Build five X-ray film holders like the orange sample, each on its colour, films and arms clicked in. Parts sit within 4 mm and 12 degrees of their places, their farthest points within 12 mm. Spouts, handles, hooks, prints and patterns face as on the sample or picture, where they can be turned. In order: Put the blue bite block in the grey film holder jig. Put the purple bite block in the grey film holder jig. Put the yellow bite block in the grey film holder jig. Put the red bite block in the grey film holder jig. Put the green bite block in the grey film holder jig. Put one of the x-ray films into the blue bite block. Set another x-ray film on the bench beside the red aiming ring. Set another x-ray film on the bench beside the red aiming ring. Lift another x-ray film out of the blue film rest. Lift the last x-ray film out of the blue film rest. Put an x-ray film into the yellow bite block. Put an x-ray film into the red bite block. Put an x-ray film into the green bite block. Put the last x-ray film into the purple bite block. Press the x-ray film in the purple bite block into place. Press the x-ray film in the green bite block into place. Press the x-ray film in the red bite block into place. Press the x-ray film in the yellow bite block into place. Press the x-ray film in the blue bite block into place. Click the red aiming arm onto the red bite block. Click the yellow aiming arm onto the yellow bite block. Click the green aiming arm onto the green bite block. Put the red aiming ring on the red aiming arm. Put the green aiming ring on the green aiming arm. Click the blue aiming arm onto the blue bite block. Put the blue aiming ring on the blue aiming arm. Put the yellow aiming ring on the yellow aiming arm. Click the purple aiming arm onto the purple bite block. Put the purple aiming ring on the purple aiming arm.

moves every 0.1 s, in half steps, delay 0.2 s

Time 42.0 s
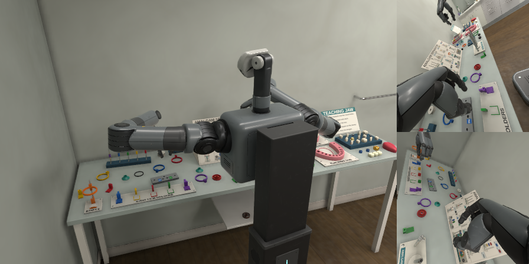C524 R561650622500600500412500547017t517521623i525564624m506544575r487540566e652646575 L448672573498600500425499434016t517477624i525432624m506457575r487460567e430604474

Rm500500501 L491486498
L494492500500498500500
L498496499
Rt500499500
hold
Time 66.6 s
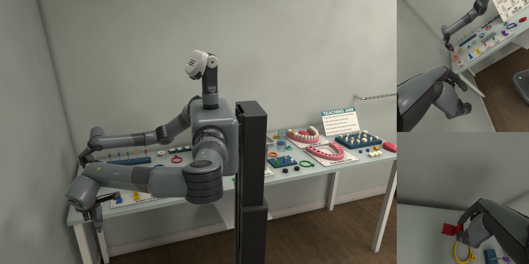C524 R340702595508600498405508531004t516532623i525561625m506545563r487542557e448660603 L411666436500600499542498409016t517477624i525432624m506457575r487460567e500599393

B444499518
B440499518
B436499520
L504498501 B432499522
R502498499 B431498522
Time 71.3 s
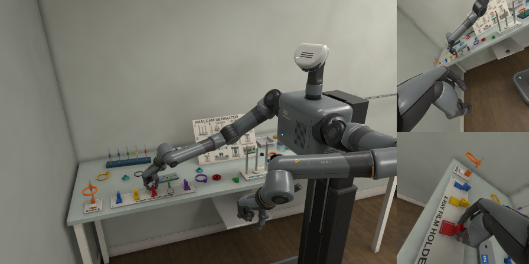C524 R429720570509600502400509503005t517531623i525560624m506545563r486543557e534660596 L538666432500600499562499421016t517477624i525432624m506457575r487460567e636599411

R500500500499500511500
R502502501495500514500
R505502503495500514500
hold
R500500500499500502500
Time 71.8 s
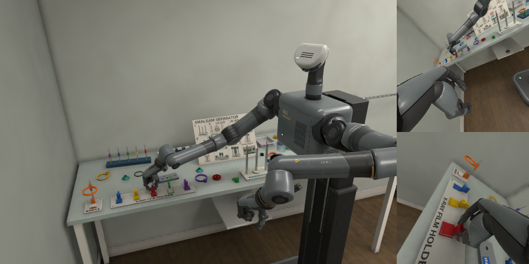C524 R428721570502600501400502503005t516531623i525560624m506545563r486543557e537663598 L538666432500600499562499421016t517477624i525432624m506457575r487460567e636599411

hold
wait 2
Rt501505499i499495499
Rt500499500i500499500
Ri500501500
Rt500498500i500502500
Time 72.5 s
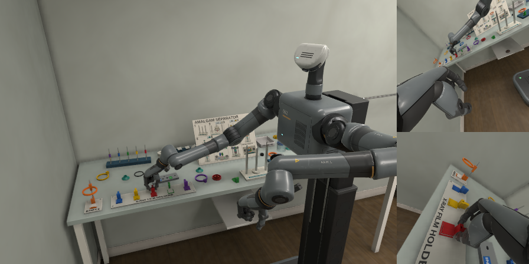C524 R429721570499600499400499503005t516531623i525560624m506545563r486543557e539664600 L538666432500600499562499421016t517477624i525432624m506457575r487460567e636599411

Rt500498500i500503500
Rt500498500i500503500
Rt501495500i501505500m500499504r500499504
Ri501505500m500500506r500499505
Rm500501507r500499505
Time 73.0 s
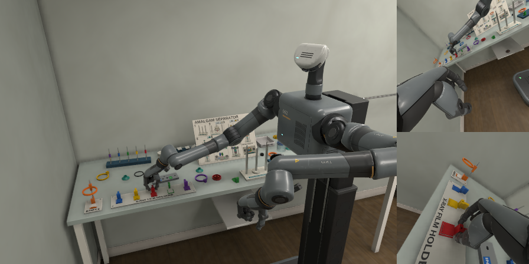C524 R429721570499600499400499503010t516528624i525564625m506545563r486543557e538664600 L537666432500600499562499421016t517477624i525432624m506457575r487460567e636599411

Rm500500506r500499505
Ri500501500m500500505r500499505
Rm500499504r500499504
hold
hold
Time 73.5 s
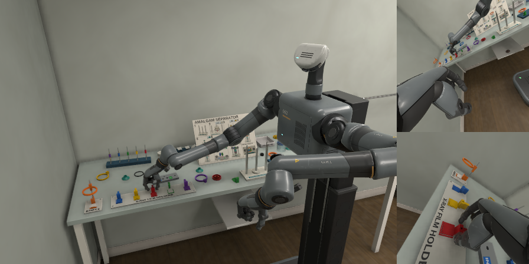C524 R429721570499600499400499503016t517524624i525569625m506544572r487541564e538664600 L537666432500600499562499421016t517477624i525432624m506457575r487460567e636599411

R500480500m500500501
R502460501500498500500
R511460503500492500500
R522474504499482498500
R537484506499470496500
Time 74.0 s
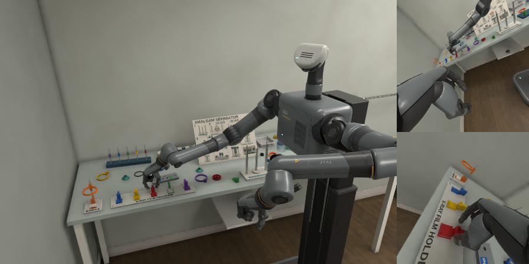C524 R429717570499600499400499502016t517524624i526569625m506544575r487541566e539664601 L537666432500600499562499421016t517477624i525432624m506457575r487460567e636599411

R550488509497460497500
R561494510496448495500
R569498510496442493500
R572500512496440493500e527482567
R572500512496438495500
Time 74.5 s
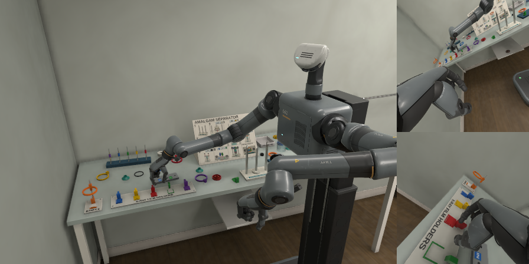C524 R440712571501600498404501471016t517524624i526569625m506544575r487541566e545665614 L537666432500600499562499421016t517477624i525432624m506457575r487460567e636599411

R571500510496438495500
R573500509494440493500
R573500511495440491500
R572500512496438493500
R571500510496438493500
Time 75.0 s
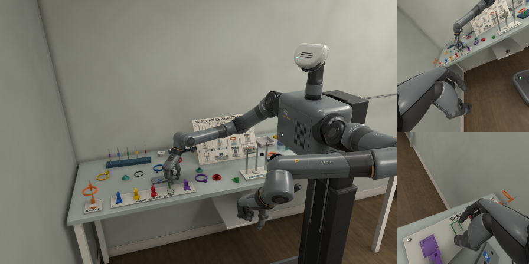C524 R460712574507600498435503424016t517524624i526569625m506544575r487541566e552660630 L537666432500600499562499421016t517477624i525432624m506457575r487460567e636599411

R573500509496440493500
R573500509496440493500
R573500509498438494500
R573500511500438494500
R573502509502440493500
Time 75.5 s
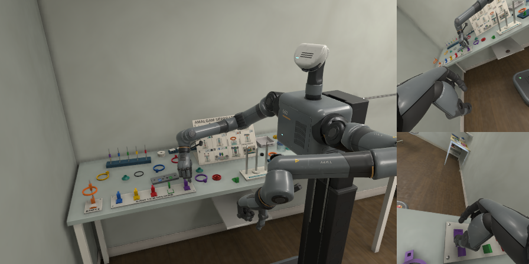C524 R480712577512599501486503401016t517524624i526569625m506544575r487541566e555657635 L537666432500600499562499421016t517477624i525432624m506457575r487460567e636599411

R573502509505440495500
R573502509507438494500
R573500509507438496500
R575500509507440496500
R575502509507440496500
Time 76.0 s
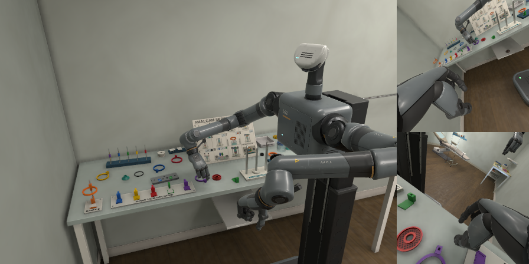C524 R500712579513599512543505410016t517524624i526569625m506544575r487541566e556654638 L537666432500600499562499421016t517477624i525432624m506457575r487460567e636599411

R575502511507440496500
R575500509507440496500e497478513
R575500509507440496500e487464514
R573500509505440496500e483458513
R573502509505440496500e486468510
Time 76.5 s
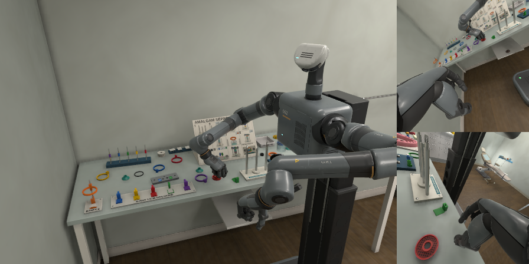C524 R520713582504597523585509448016t517524624i526569625m506544575r487541566e557651641 L538666432500600499562499421016t517477624i525432624m506457575r487460567e636599411

R571502510505444496500e486474504
R565504509505450496500e490484501
R548506508505462496500
R530508504503476497500
R517506502502486499500e497500497
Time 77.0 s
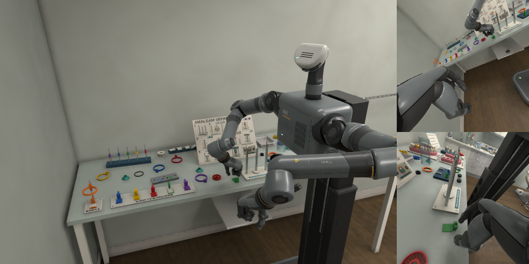C524 R539713584492596528600508500016t517524624i526569625m506544575r487541566e553642644 L538666432500600499562499421016t517477624i525432624m506457575r487460567e636599411

R513504501502490499500e491492498
R508502500500494500500e491490498
R504502501e492488500
Re496494499
hold
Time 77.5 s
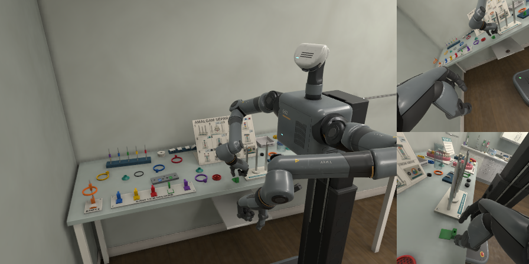C524 R544715585489595528599507515016t517524624i526569625m506544575r487541566e552642643 L537666432500600499562499421016t517477624i525432624m506457575r487460567e636599411

hold
R500500500500498500500
hold
hold
R499510502
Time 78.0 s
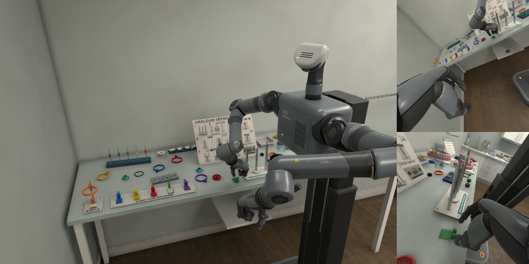C524 R544715585489595528599507516016t517524624i526569625m506544575r487541566e551641643 L537666432500600499562499421016t517477624i525432624m506457575r487460567e636599411

R497524505
R498532507
R498532507
R498526507
R499516504
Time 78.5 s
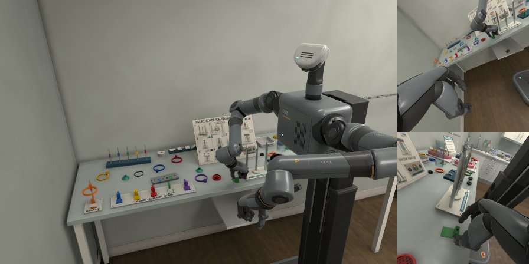C524 R544720586489595528599507516016t517524624i526569625m506544575r487541566e552643642 L537666432500600499562499421016t517477624i525432624m506457575r487460567e636599411

R501508502
hold
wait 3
Rt500505500i500496500
hold
Rt500505500i500496500
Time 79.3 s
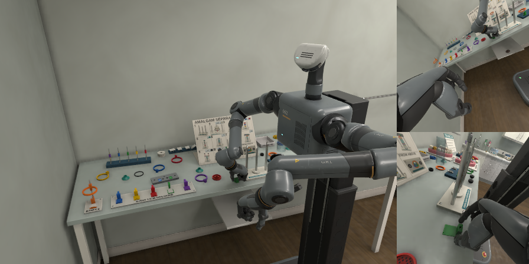C524 R544723587489595528599507516016t517524624i526569625m506544575r487541566e552644642 L538666432500600499562499421016t517477624i525432624m506457575r487460567e636599411

Rt500504500i500496500
Rt500504500i500496500
Rt500504500i500496500
Rt500504500i500495500
Rt500503499i500497499
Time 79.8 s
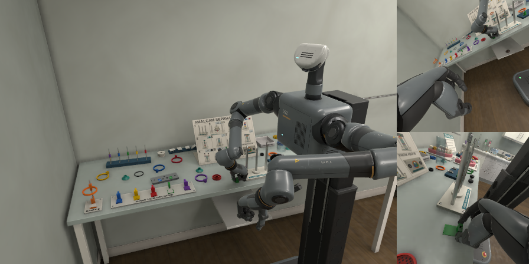C524 R544723587489595528599507516006t517531624i525563625m506544575r487541566e552644642 L538666432500600499562499421016t517477624i525432624m506457575r487460567e636599411

Rt501507498i500493498m500500497r500500498
Rt501510496i499491496r500500497
Rt501510497m500500497
Rt501510497i499489496m500500497r500500497
Rt502510498i499490497m500500497r500500497
Rm500500497
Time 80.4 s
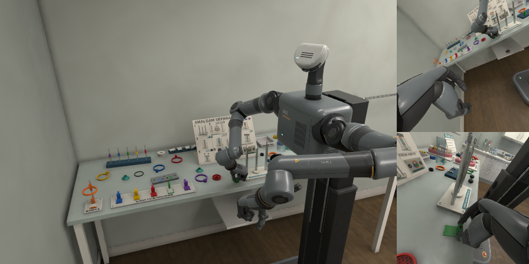C524 R544723587489595528599507516004t516532623i525561624m506544572r487541564e552644642 L537666432500600499562499421016t517477624i525432624m506457575r487460567e636599411

Rm500500497r500500497
R500492500
R501478502t503510497m500500497r500501497
R498464501
R496454499500504500500m500500497r500501498
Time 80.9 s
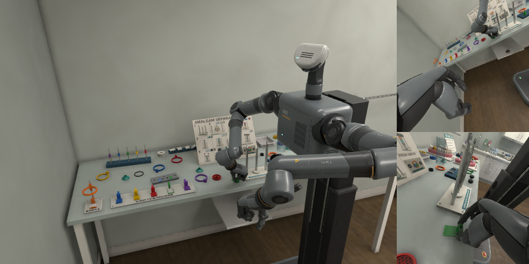C524 R544723587489595528599507516004t516532623i525561625m506544568r487541560e552644642 L537666432500600499562499421016t517477624i525432624m506457575r487460567e636599411

R487452497500514500500
R474458497500526500500
R461472494500538500500
R448488493501550502500
R440496494501560502500
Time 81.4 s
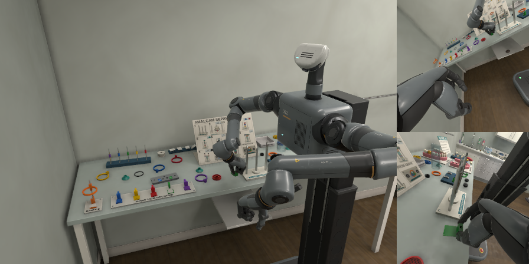C524 R541711587491595529600507506004t516532623i525561625m506544564r487542557e551637645 L538666432500600499562499421016t517477624i525432624m506457575r487460567e636599411

R440500492501562502500
R440500492501562502500
R440500492501562502500
R438500492501562502500
R438500492501562502500
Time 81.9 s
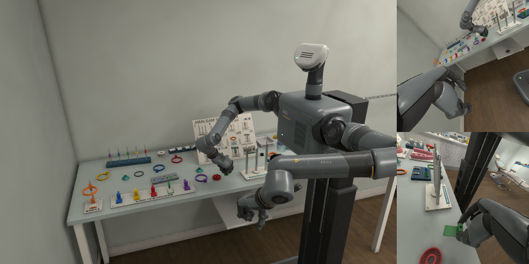C524 R526710584507595530588509454004t516532623i525561625m506544564r487542557e550636644 L537666432500600499562499421016t517477624i525432624m506457575r487460567e636599411

R438500492499562504500
R440500494499562504500
R441500495501562504500
R438500494501562504500t504510497i499489496m500501499r500501499
R440500494501562502500
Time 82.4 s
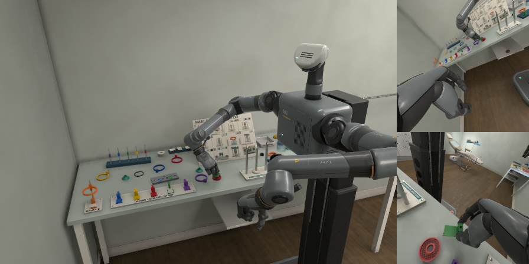C524 R509709582521595522547510412004t516532623i525561625m506544564r487542557e551637644 L537666432500600499562499421016t517477624i525432624m506457575r487460567e636599411

R440500494501562502500
R440500494502562501500e503496503
R442500493502562499500e499492502
R442498493502562499500
R440500494502562501500
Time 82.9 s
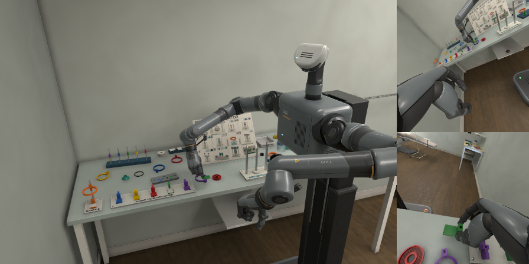C524 R493709580529595508489512401004t517532623i525561624m506545563r486543556e551637644 L537666432500600499562499421016t517477624i525432624m506457575r487460567e636599411

R440500494502562501500
R442500493502564499500
R444500492504564499500
R444500492504562499500
R444500492502562501500
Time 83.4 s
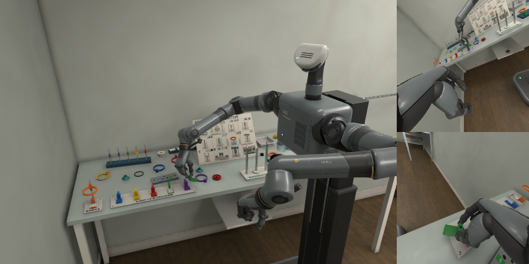C524 R476709578531595491436514425004t517532623i525561624m506545563r486543556e551637644 L537666432500600499562499421016t517477624i525432624m506457575r487460567e636599411

R444500492502562501500
R444500492504560499500
R446502492504558499500
R457504493504550501500
R469502494502536501500
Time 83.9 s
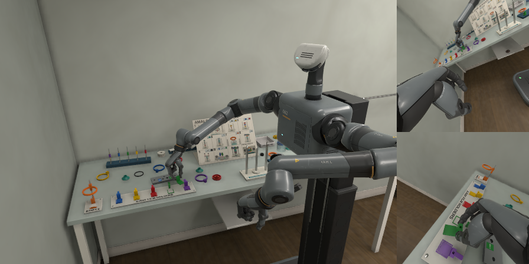C524 R461709576523594477405517473004t517532623i525561624m506545563r486543556e548640641 L538666432500600499562499421016t517477624i525432624m506457575r487460567e636599412

R482502495502522501500
R489502497502514501500
R493502498500510500500
R496500501
R498500501500502500500
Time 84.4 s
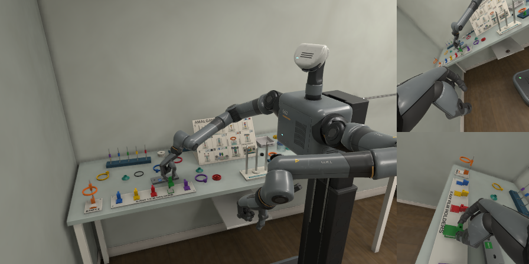C524 R452710574515595472401517504004t517532623i525561624m506545563r486543556e545645635 L538666432500600499562499421016t517477624i525432624m506457575r487460567e636599412

hold
hold
hold
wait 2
R499510502502498499500
R497522505502496499500
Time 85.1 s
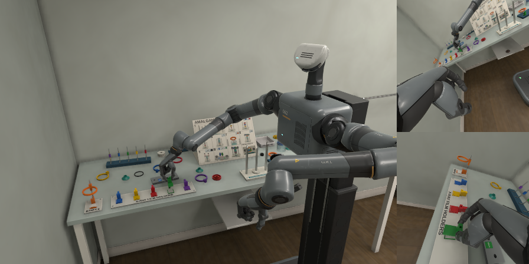C524 R452710574515595472402517507004t517532623i525561624m506545563r486543556e545646635 L538666432500600499562499421016t517477624i525432624m506457575r487460567e636599411

R497530505500494500500t501510497i499490497
R496532507500494500500
R498528507
R498520507500498500500
R499516504
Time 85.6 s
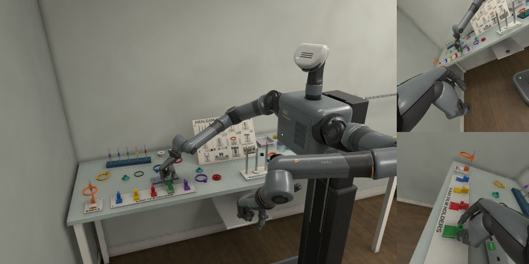C524 R451717576516595473402517503004t516532623i525561625m506545563r486543556e545648633 L537666432500600499562499421016t517477624i525432624m506457575r487460567e636599411

R499512502
R499510502
R499508502
R496506501
R494502500
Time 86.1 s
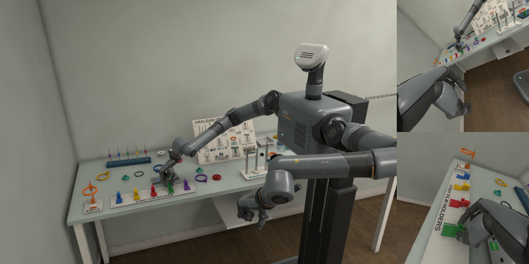C524 R450720576516595473402518502004t517532623i525561625m506545563r486543556e544649632 L538666432500600499562499421016t517477624i525432624m506457575r487460567e636599412

R496502501499500504500
R500502500498500509500
R502502501497500513500
R504502501495500514500
R502502501496500509500
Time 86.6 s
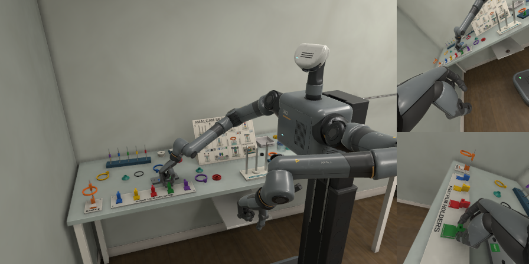C524 R450721576512595473401513502005t516531623i525560625m506545563r486543556e545650632 L538666432500600499562499421016t517477624i525432624m506457575r487460567e636599412

Rt503512497
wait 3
Rt501506499i499495499
R500502500t499500500i500499500
Rt500499500i500501500
Rt500499500i500502500
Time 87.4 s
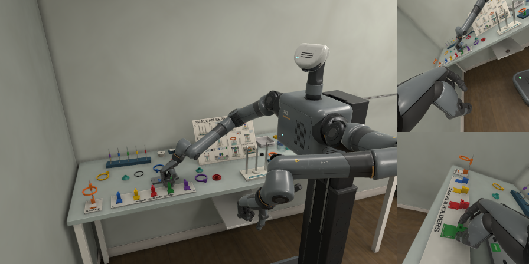C524 R450721576507595471400508502005t517531623i525560625m506545563r486543556e548652634 L538666432500600499562499421016t517477624i525432624m506457575r487460567e636599411

Rt500498500i500503500
Ri500503500
Rt501494500i501506500m500499504r500499504
Rt501495500m500500506r500497506
Rm500501507r500498508
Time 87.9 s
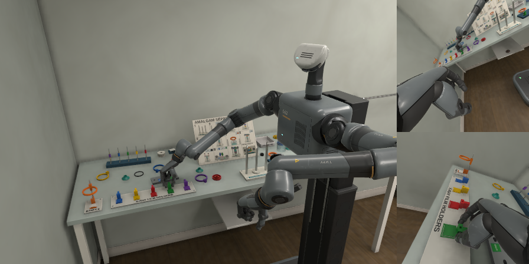C524 R450721576507595471400508502010t516528624i525563625m506545563r486543556e548652634 L537666432500600499562499421016t517477624i525432624m506457575r487460567e636599411

Rt500499500i500502500m500500506r500499506
Rm500499505r500500504
Rm500499504r500500503
hold
hold
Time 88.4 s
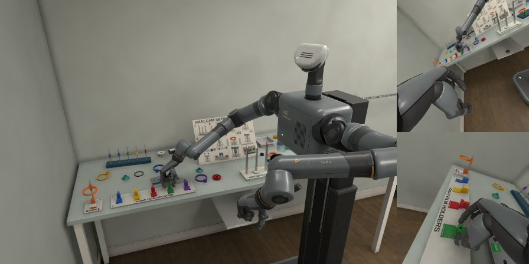C524 R450721576507595471400508502017t517523624i525569625m506544572r487540565e548652634 L537666432500600499562499421016t517477624i525432624m506457575r487460567e636599411

Rm500500501
Le503518497
Le509532495
Le511544495
L501500498e509552495
Le507566496
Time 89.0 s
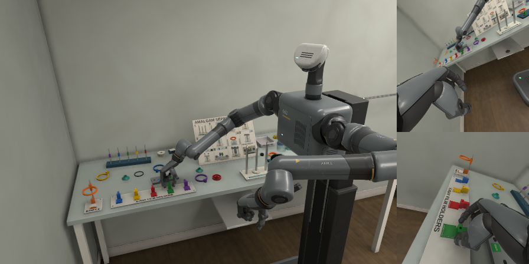C524 R450721576507595471400508502016t517523624i526569625m506544575r487540567e548652634 L537666432500600499562499421016t517477624i525432624m506457575r487460567e637603411

L499498498e506578498
Le499582502
Le496586507
Le491588513
L500500500498500501500e486588518
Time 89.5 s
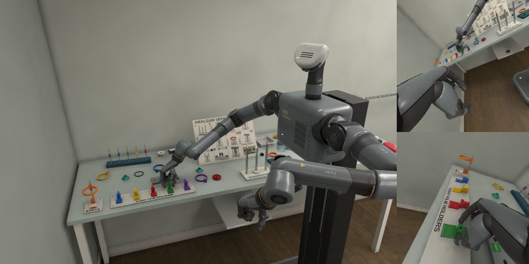C524 R450721576507595471400508502016t517523624i526569625m506544575r487540567e548652634 L538666432500600499562499421016t517477624i525432624m506457575r487460567e638621410

Le482588524
Le482564519
hold
hold
hold
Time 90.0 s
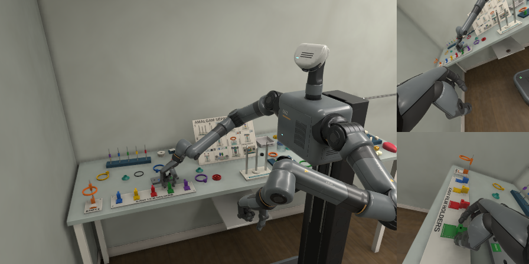C524 R450721576507595471400508502016t517523624i526569625m506544575r487540567e548652634 L538666432500600499562499421016t517477624i525432624m506457575r487460567e634644415

Li500499500
Lt499503500i500496501
Lt499512502i501485503
Lt499525501i502475502
Lt501530499i503472499
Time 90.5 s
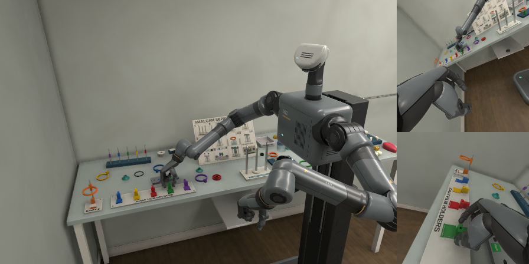C524 R450721576507595471400508502016t517523624i526569625m506544575r487540567e548652634 L538666432500600498562498421018t517478624i526429625m506457575r487460567e634644415

Lt501525496i502478496
Lt501515497
hold
hold
hold
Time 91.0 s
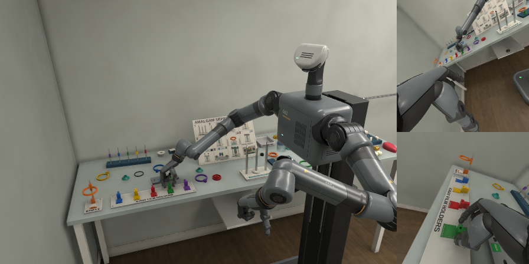C524 R450721576507595471400508502016t517523624i526569625m506544575r487540567e548652634 L537666432500600498562498421067t517511622i529399625m506457575r487460567e634644415

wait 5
R502478501e499482511 Lt500491502i500499500
R507458504 Lt500486502i500505500
R518450505 Lt500483499i499510500
R533450508502500501500 Lt500487495i499511499
R554440514507500502500 Lt500489488i499509494
R574430519506498500500 Lt500489486i499511487
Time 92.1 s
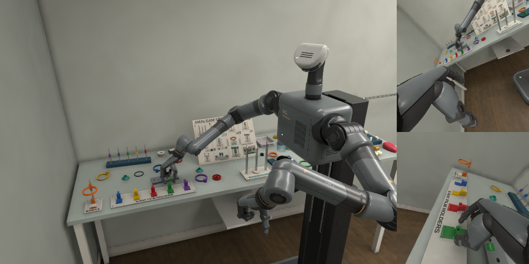C524 R452714577507595471400507502016t517523624i526569625m506544575r487540567e549648637 L537666432500600498562498421053t517500624i528405626m506457575r487460567e634644415

R591424521508498500500 Lt500490489i499511485
R599422523509500502500 Lt500496494i499510489
R591428523509500502500 Lt500497498i500503495
R580436520509500502500e539372531 Li500498500
R565442519506500500500e535364515 Lt500495499i500501499m500500499r500500499
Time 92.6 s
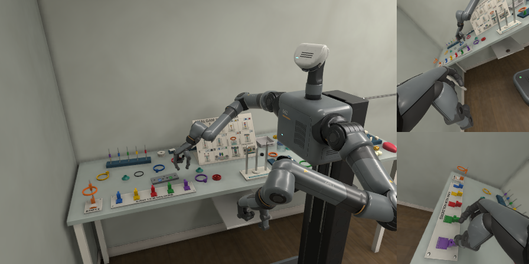C524 R472695582504597478400505502016t517523624i526569625m506544575r487540567e562630652 L537666432500600498562498421027t517483608i527423610m506457575r487460567e634644415

R548454516506498498500e533406506 Lt500499500i500502500m500499500r500499500
R534462511e538478508 Lt500496499i499507498m500500499r500500499
R526460518504498499500e548534516 Lt500491498i499511497m500500497r500500497
R523462525506500500500e550548517 Lt500501500i500500501m500500501r500500501
R520446536507500502500e556544516 Lr500500501
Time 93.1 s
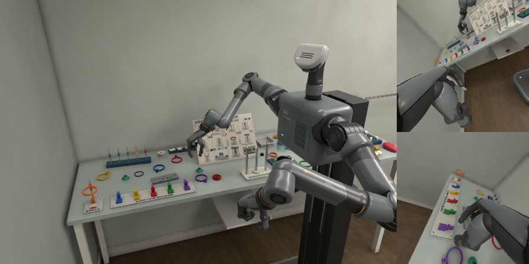C524 R489681586503599484400504502016t517523624i526569625m506544575r487540567e573607657 L538666432500600498562499421023t517481607i526426609m506456574r487459566e634644415

R517420555511500503500 Lr500500502
R513402569513500503500 Lt500503501i500498500
R505400571513500503500
R500418560511500501500
R498444544508500500500
